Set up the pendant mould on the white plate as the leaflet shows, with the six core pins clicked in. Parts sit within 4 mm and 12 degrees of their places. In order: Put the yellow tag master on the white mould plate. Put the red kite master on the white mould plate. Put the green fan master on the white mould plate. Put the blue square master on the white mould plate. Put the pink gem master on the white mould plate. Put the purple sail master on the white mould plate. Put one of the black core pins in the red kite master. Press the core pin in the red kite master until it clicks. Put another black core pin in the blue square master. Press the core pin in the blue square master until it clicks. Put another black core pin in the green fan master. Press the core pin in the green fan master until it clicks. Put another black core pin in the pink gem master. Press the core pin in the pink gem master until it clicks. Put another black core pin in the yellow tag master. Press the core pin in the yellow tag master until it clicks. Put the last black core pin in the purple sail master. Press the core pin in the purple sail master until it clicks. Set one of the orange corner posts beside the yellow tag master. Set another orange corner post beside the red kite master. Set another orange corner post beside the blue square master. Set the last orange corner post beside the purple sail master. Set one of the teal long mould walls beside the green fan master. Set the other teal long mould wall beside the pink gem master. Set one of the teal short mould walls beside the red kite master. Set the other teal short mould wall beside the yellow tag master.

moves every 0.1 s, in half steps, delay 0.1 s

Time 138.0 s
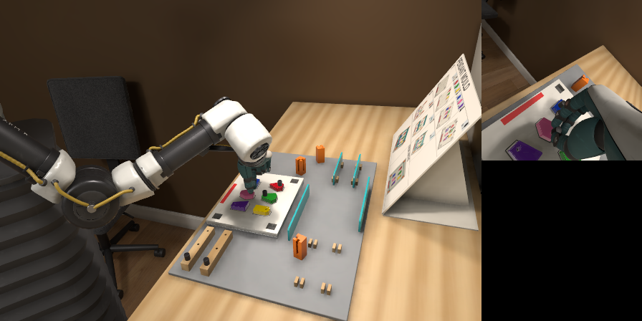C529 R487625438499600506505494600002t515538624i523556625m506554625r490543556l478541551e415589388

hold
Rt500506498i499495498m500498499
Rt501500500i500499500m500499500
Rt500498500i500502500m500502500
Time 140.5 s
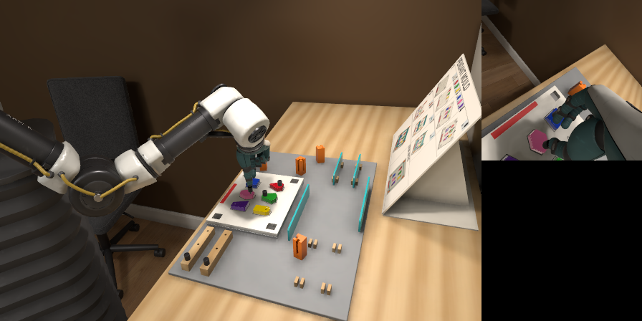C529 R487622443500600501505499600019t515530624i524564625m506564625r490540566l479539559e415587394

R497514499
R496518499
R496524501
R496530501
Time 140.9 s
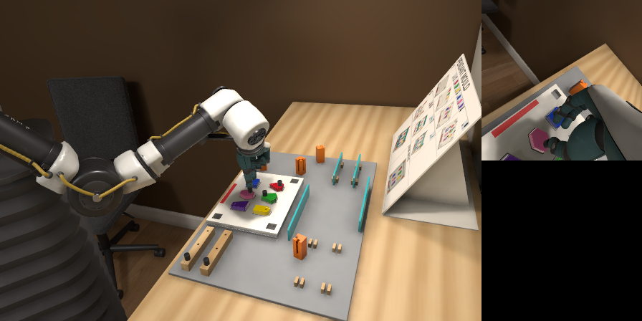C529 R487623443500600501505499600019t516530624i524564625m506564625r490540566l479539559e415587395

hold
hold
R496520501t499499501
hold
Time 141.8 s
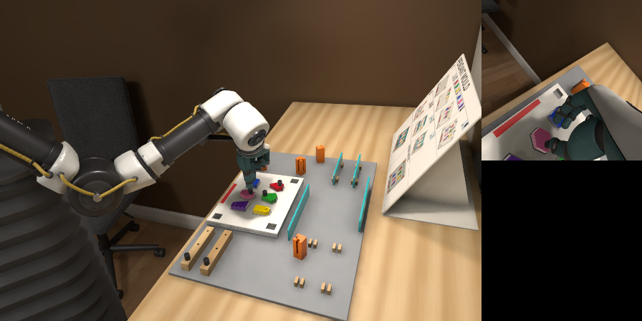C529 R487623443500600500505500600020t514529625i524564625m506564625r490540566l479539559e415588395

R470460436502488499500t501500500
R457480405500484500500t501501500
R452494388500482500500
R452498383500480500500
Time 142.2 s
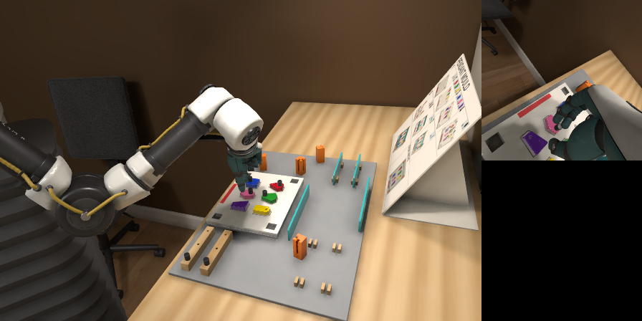C529 R481617429501600500497500600020t515529625i524564625m506564625r490540566l479539559e414590384

R453500385501480502500
R453498387501480502500
R451498386501480502500
R452498388500480500500
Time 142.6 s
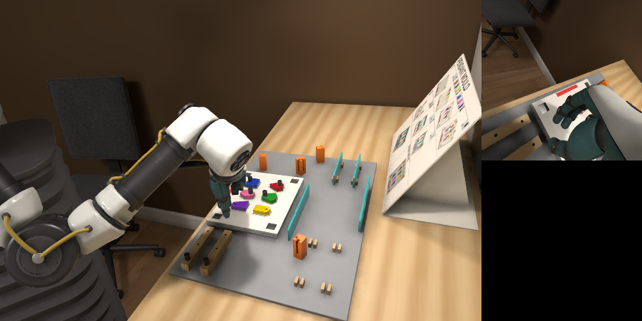C529 R473618406501600500483500599019t515530625i524564625m506564625r490540566l479539559e410590356

R455502397500482500500
R461506410500484500500
R474520441501490502500
R487532468
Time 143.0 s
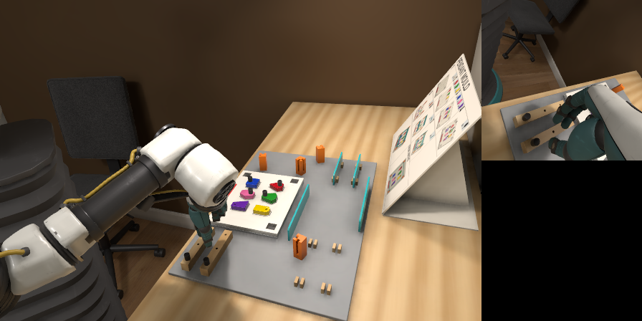C529 R464619386501600500472500596019t515530625i524564625m506564625r490540566l479539559e406576326

R495538491499498503500
R498536501
R501532502
R501526502
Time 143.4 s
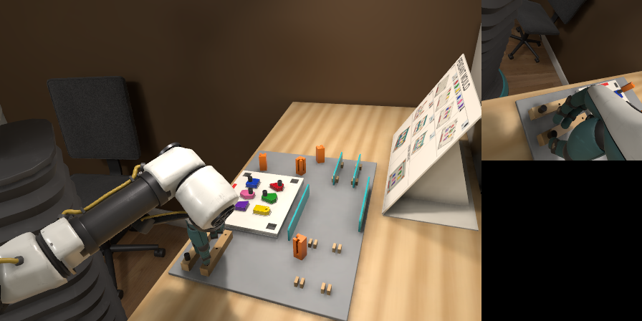C529 R463626384499600500470499595019t515530625i524564625m506564625r490540566l479539559e404576325

R498514501
R499504503
hold
hold
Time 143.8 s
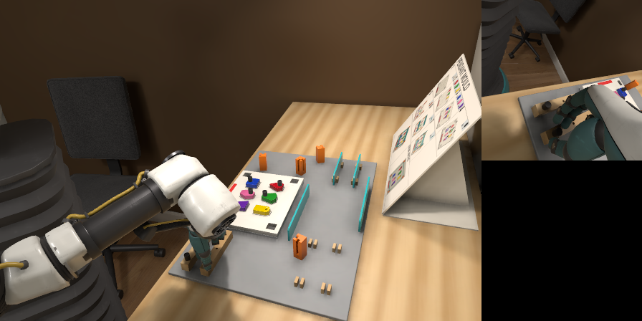C529 R463629384500600500470500595019t515530625i524564625m506564625r490540566l479539559e403578327

hold
hold
hold
R501498502
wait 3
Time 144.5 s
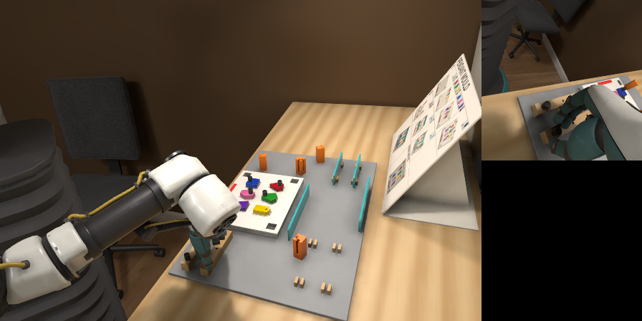C529 R464629384500600500470500595019t515530625i524564625m506564625r490540566l479539559e403579327

Rt500506500i500495500m500496501
hold
Rt500506500i500495500m500495500
Rt500506500i500495500m500494500
Rt500506500i500495500m500494500
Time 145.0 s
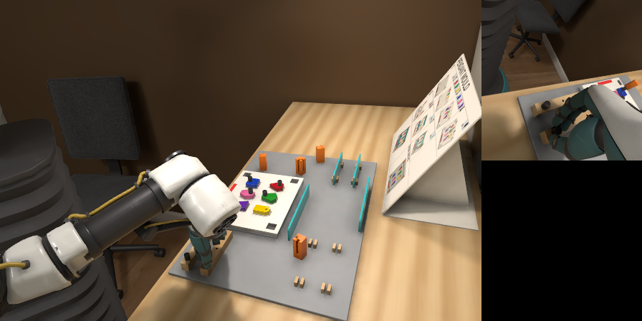C529 R464629384500600500470500595009t515535625i524559625m506560626r490540566l479539559e403579327

Rt500501500i500494500m500494500
Rt500506498i500497499m500498499
Rt501512496i499496498m500497497r500500498l500500499
Rt502518494i498495498m500495497r500500497l501500497
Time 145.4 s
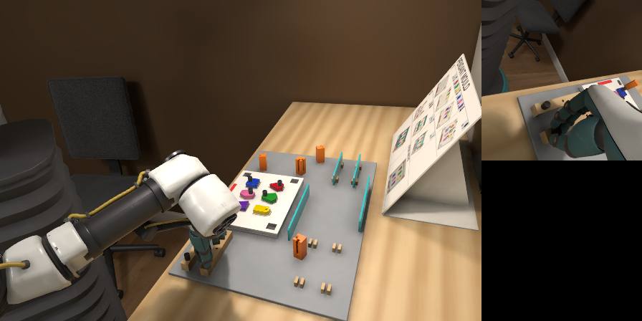C529 R464629384500600500470500595005t515535626i524555626m506555626r490540566l479539559e403579327

Ri498494497m499493496
R499486503i498493497m499493497r500500497l501501497
R499468503r500500497l501501498
R502450506l500500498
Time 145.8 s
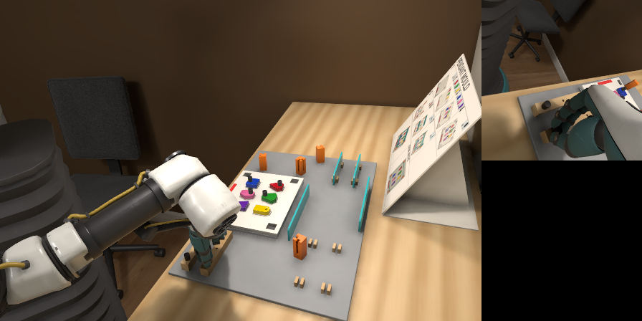C529 R464629383499600500470500595003t515539625i524556625m506556625r490540563l479539556e403578327

R506440513r500500497l500500498
R523448532
R548466562r500500497l500501498
R567486587
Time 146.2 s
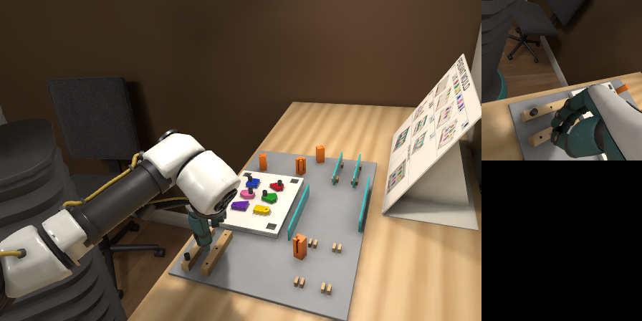C529 R465619386500600500470500595002t515539625i524556625m506556625r491540560l479540553e407575326

R573494598499500498500
R573498598t501514495r499501498l500501499
R570498595
R566498590
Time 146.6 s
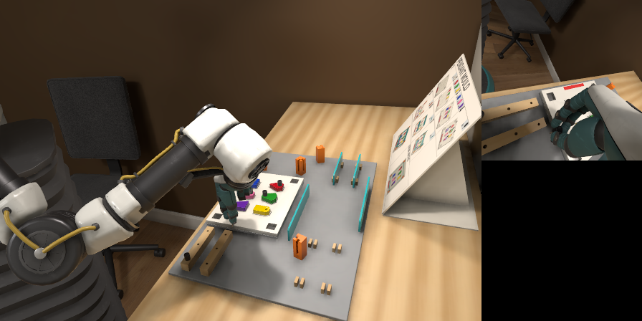C529 R479618403500600500470500596002t515539625i524556625m506556625r490540558l479541552e417586356

R558498578i499492497r500502499l500501499
R543506559
R528516539
R513520519
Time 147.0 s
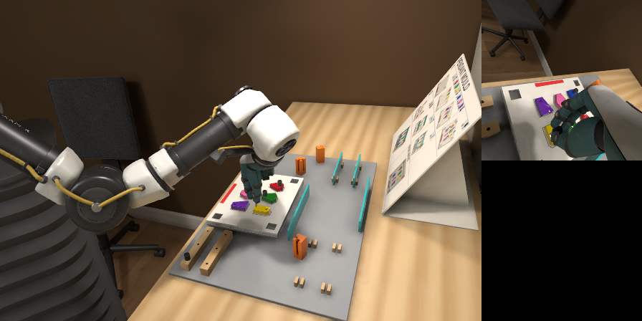C529 R491618419500600500470500595002t515539625i524556625m506556625r490542556l478542551e426582378

R503510508
hold
hold
hold
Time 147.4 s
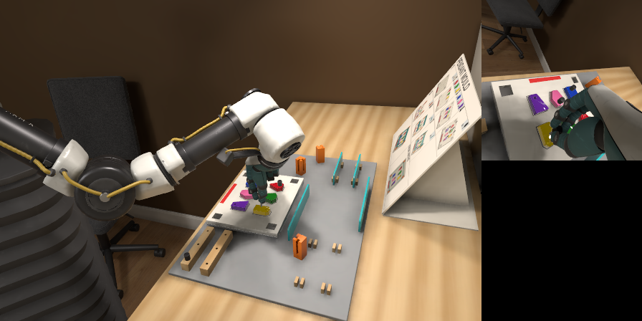C529 R493621421500600500470500595002t515539625i525555625m506556625r490543556l478542550e427581381

hold
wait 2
R496496499
hold
hold
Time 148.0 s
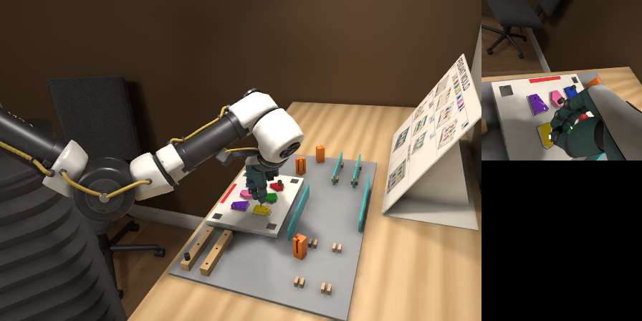C529 R493621421500600500470500596002t515539625i525555625m506556625r490543556l478542550e427581381

hold
R506498498503500503500
R513498496508500504500
R515498495509500503500
R509498497
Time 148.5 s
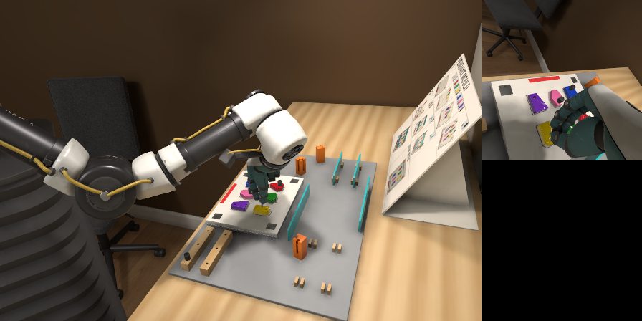C529 R494621421499600502470497595002t515539625i525555625m506556625r490543556l478542550e429579381

R504498499
R500500500502500499500
R496504501
R496504501
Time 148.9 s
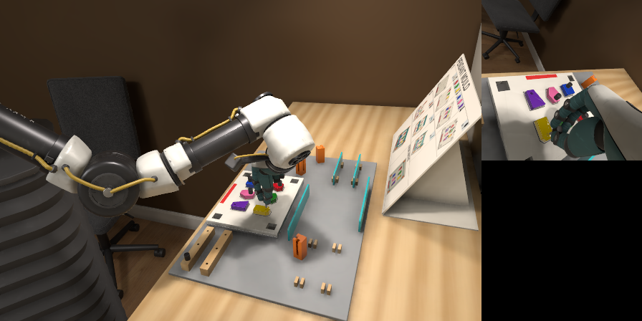C529 R496622420498600505470494595002t515539625i525555625m506556625r490543556l478542550e430578380

R498504501
R498504501
R498502501
hold
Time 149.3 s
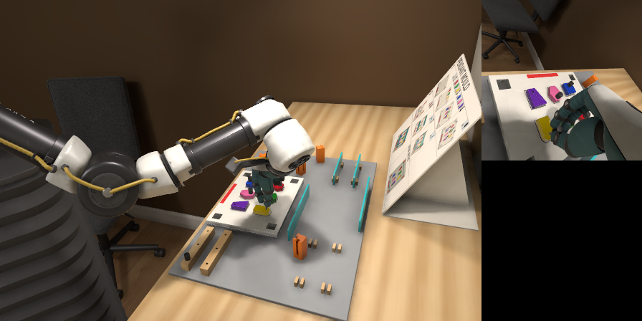C529 R496624420498600506470494595002t515539625i525555625m506556625r490543556l478542550e430578380

hold
R496502501
R496506501
R496512501
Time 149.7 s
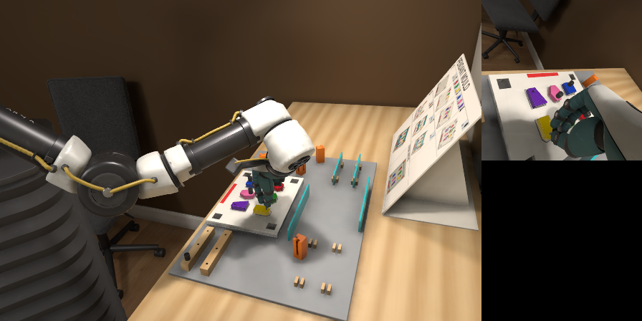C529 R496624420498600506470494595001t515540624i525555625m506556625r490543556l478542550e430578380

R496516501
R496516501
R496506501
R496500501
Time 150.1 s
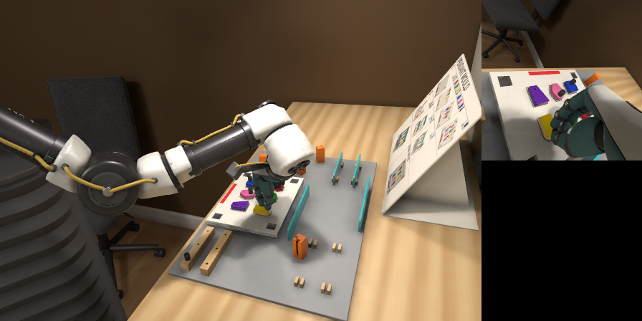C529 R496626420498600506470494595001t515540624i525555625m506556625r490543556l478542550e430578381

R496494501
R496494501
hold
hold
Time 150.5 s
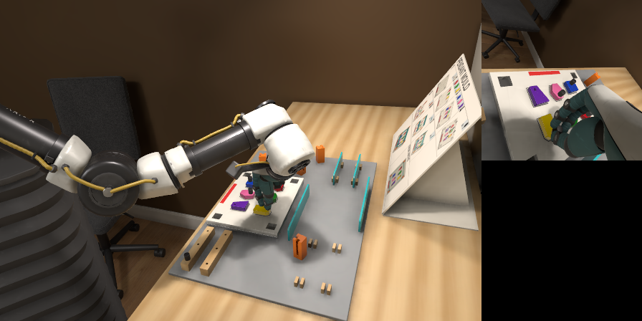C529 R496626420498600506470494595001t516540624i525555625m506556625r490543556l478542550e430578380

hold
hold
R497494503
hold
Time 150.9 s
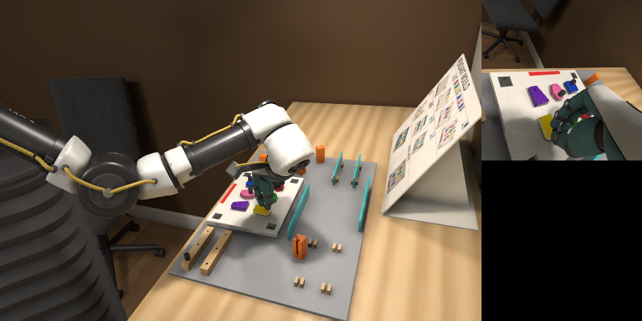C529 R496626420498600506470494595001t515540624i525555625m506556625r490543556l478542550e430578380

Rt500513495i497492497m500492496
hold
R496494501
hold
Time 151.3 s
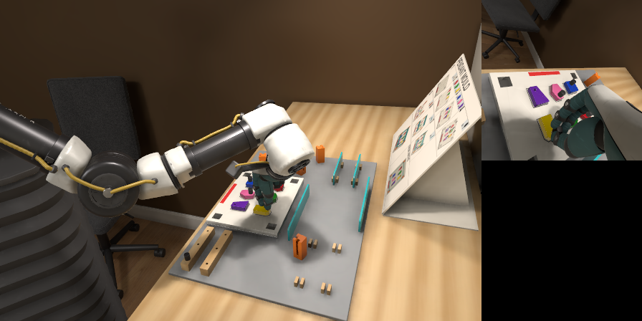C529 R496626420498600506470494595001t515539624i524555625m506556625r490543556l478542550e430578380

Rt500507498i499496499m500496498
Rt500501500i501500500m500500501
Rt500498500i500502500m500502500
Rt500496500i500504500m500504500
Rt500492499i499508499m500509499r500499502l500499501
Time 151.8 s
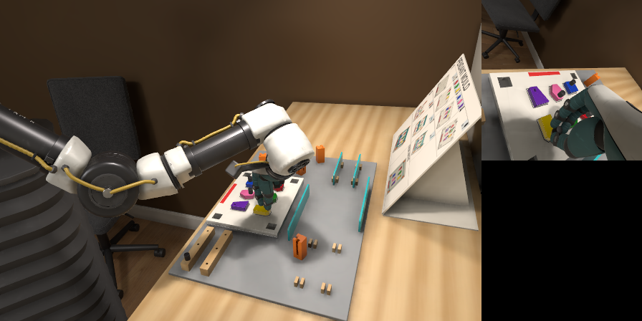C529 R496625421498600506470494595004t515537625i525556625m506557626r490543556l478542550e430578380

Rt500492499i499509499m500508499r500497503l501498505
Rt500495500i500505500m500504500r500498506l500498504
Ri500501501r500499504l501498506
hold
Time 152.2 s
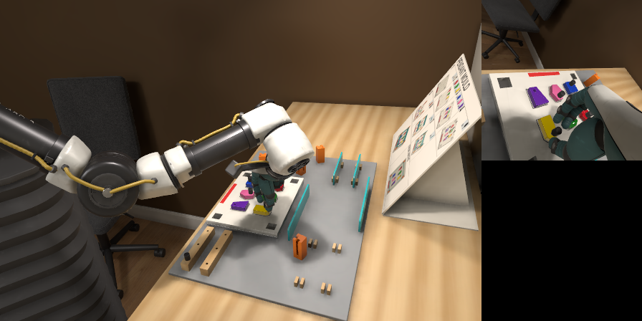C529 R496625421498600506470494595021t515529624i523565625m506565625r490540559l478540554e430578380

Rt500501500r500500502l501500504
Rm501499500r500500502l500500502
Rr500500502
Rr500500502l500500501
Rr500500502
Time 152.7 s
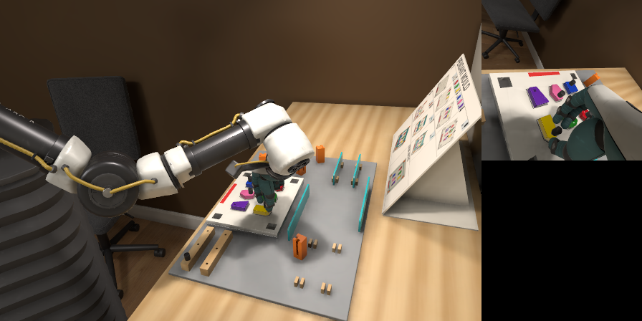C529 R496625420498600506470494595019t515530624i524564626m507564625r490540564l478539559e430578380

Rr500500502
hold
hold
R498498501
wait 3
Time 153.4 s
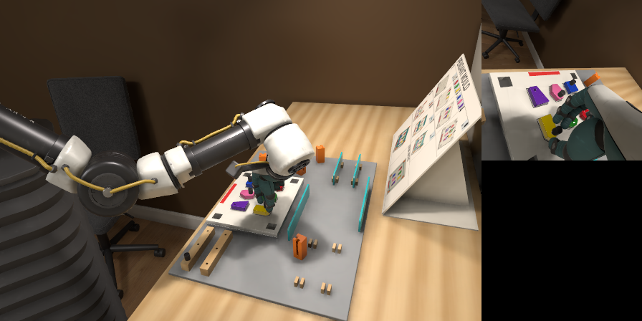C529 R496625420498600506470494595019t515530624i524564626m507564625r490540566l479539560e430578380

R496482501
R496470501
R495470504497500499500
R494480508
R492488520493500498500
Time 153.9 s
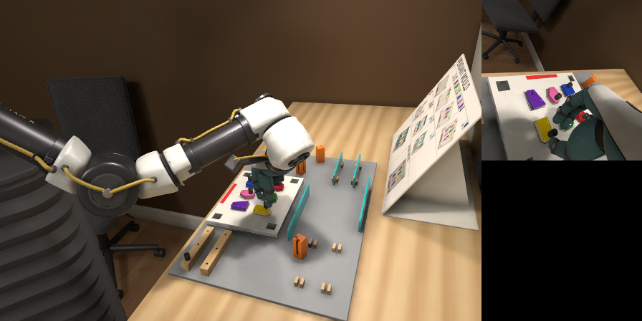C529 R496622421498600505470494595019t515530624i524564625m507564625r490540566l479539560e430578380

R490494527491500497500
R491500524
R494504513496500499500
R495508504497500499500
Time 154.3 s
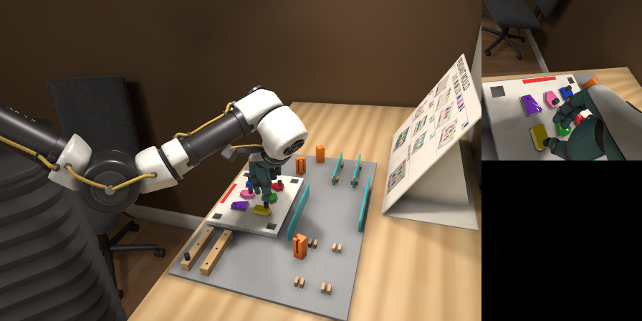C529 R495621425500600501470499596019t515530624i524564625m507564625r490540566l479539560e429579384

R496510501
R496514499
R496518501
R496524501
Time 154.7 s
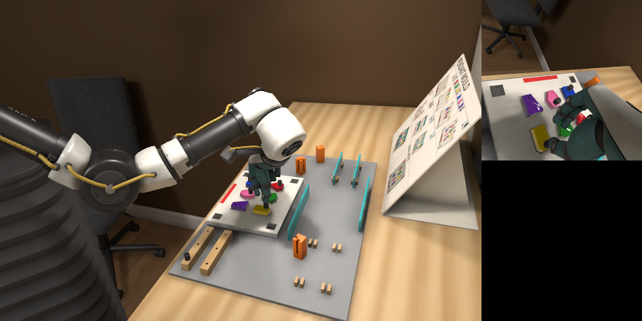C529 R495623425501600500470501596019t516530624i524564625m507564625r490540566l479539560e428579385

R496528501
R494528502t498499500
hold
Rt498498501
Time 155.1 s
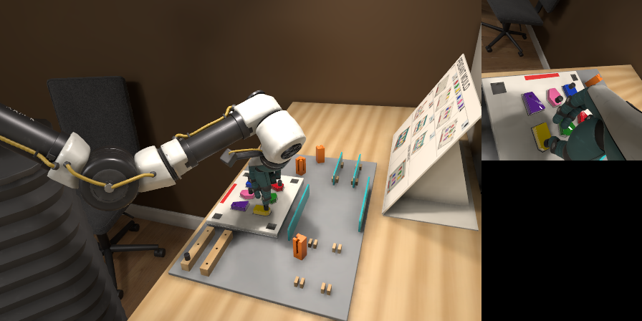C529 R495624425501600499471501596018t516531624i524564626m507564625r490540566l479539560e429579386

hold
Rt498498501
R494512502
R494498502
R490478495t498498501
R480458484
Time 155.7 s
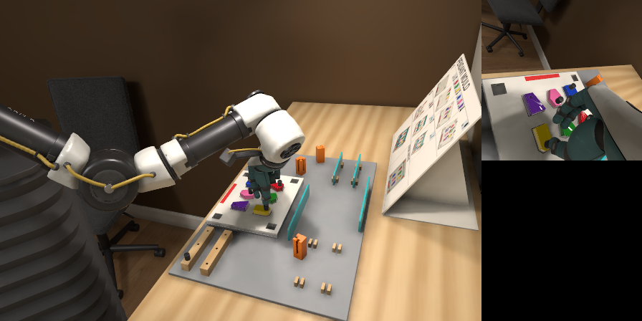C529 R494624425501600499470501596019t514530624i524564625m507564625r490540566l479539560e428579386

R456452462t501500500
R424470437t501501500
R406488420
R399498414
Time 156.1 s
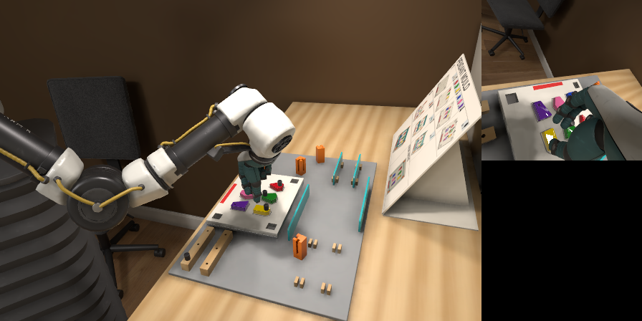C529 R487618418501600499470501596020t514529625i524564626m507564625r490540566l479539560e423585375

R401498413
R401498413
R404500416
R409504423
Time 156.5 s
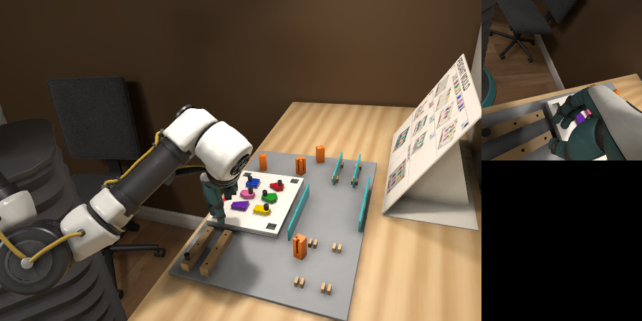C529 R468617401501600499470501596019t514529625i524564625m507564625r490540566l479539560e409587346

R428512442
R455526467
R480538486
R495540497
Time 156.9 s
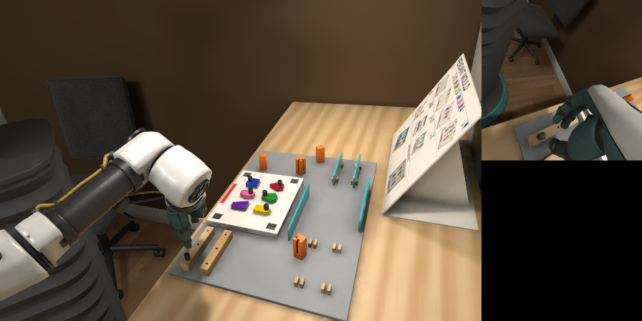C529 R454620388501600500470501595019t514529625i524564625m507564625r490540566l479539560e400573320

R501534502
R501528502
R499520503
R498510501
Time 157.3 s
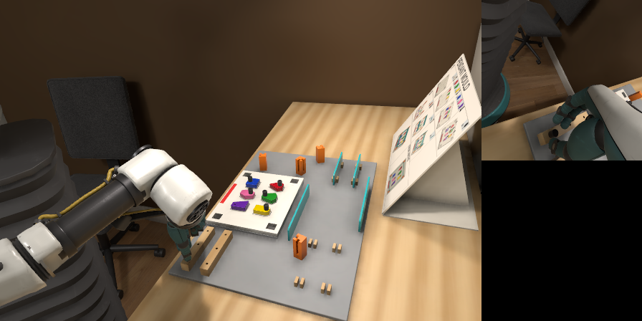C529 R453627388500600500470500595019t514529625i524564625m507564625r490540566l479539560e397577323

hold
hold
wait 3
R501498504
R503498503
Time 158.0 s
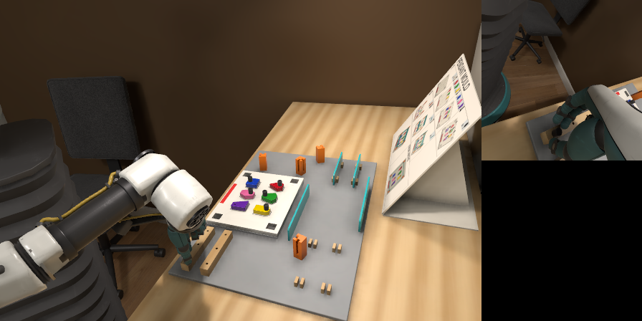C529 R453629388500600500470500595019t514529625i524564625m507564625r490540566l479539560e396578323

hold
R501498502
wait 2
Rt501506500i500495500m500495500
hold
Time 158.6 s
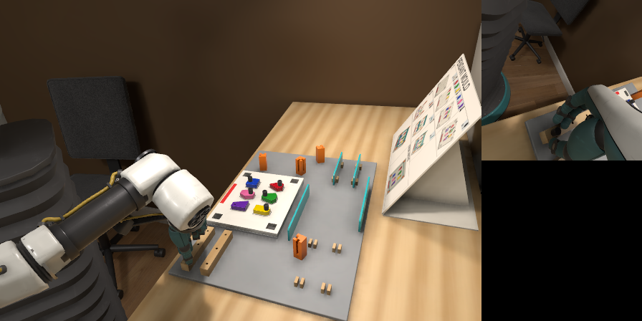C529 R453629388500600500470500595019t514529625i524564626m507564625r490540566l479539560e396579324

Rt500506500i500494500m500495500
Rt500506500i500494500m500495500
Rt500506500i500494500m500495500
Rt500501500i500497500m500494500
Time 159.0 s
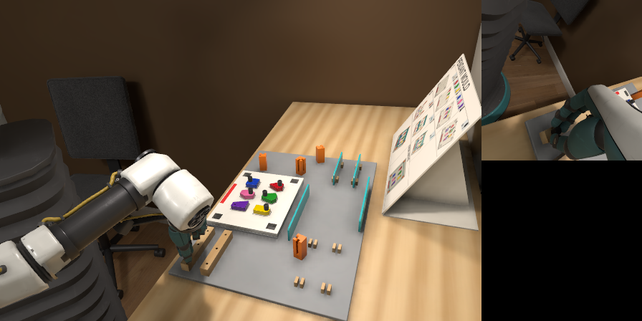C529 R453629388500600500470500595006t515536625i524557626m507557626r490540566l479539560e396579324

Rt500505498i499497499m499498499
Rt501511496i499495498m499497498r500500498l500500498
Rt501516494i499494497m499496496r500500497l501500497
Rm500495497
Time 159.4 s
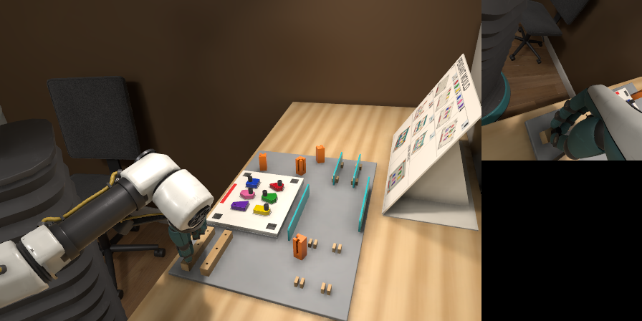C529 R453629388500600500470500595003t515537625i524555626m506556626r490540565l479539559e396579324

R499488503i498493497m500494497r500500497l501501497
R499470504t502512496r500500497
R503450508l500500498
R506440513500502500500t502513496i498492497m499493497r500500497l500500498
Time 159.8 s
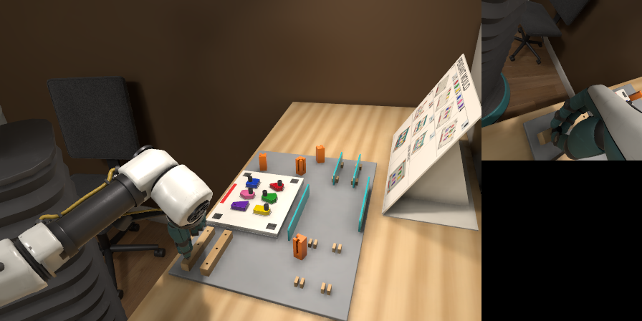C529 R453626388500600500470500595002t515539624i524556625m506556625r490540561l479540555e397577323

R520446533500508500500l500500498
R543466564500516500500r500501497l500501498
R558486592500522500500t501514495l500501498
R565494605500526500500
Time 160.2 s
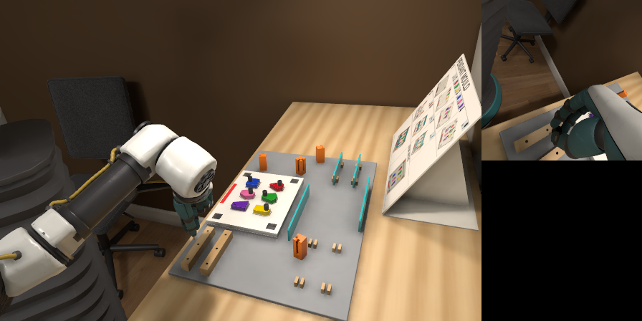C529 R459617396500600500477500597001t515539624i524555625m505555625r490541558l479540553e402579327

R563498605500526500500i498491497r499501499l500501498
R564498603500526500500
R560498596500522500500
R552500586499520498500t502514495i497492497r500501499
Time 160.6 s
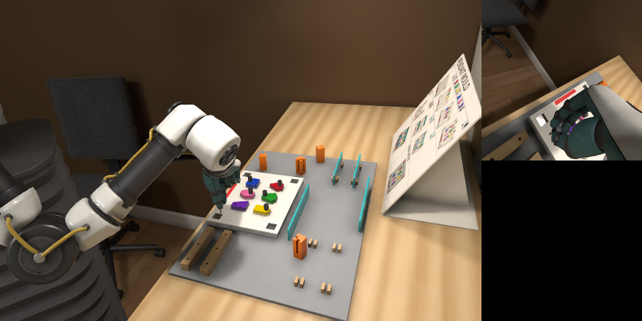C529 R472617416499600500495500600001t515539624i525555626m505555625r490542557l478542551e406593360

R539508567497516499500
R525518542499512498500
R511520521
hold
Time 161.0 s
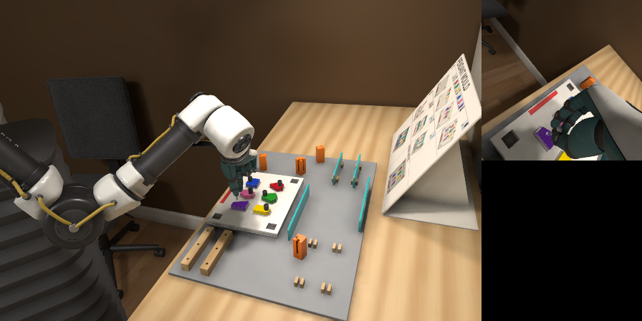C529 R479620428499600500505500600001t515539624i524556626m505555625r490542556l478542551e410593379

hold
hold
hold
hold
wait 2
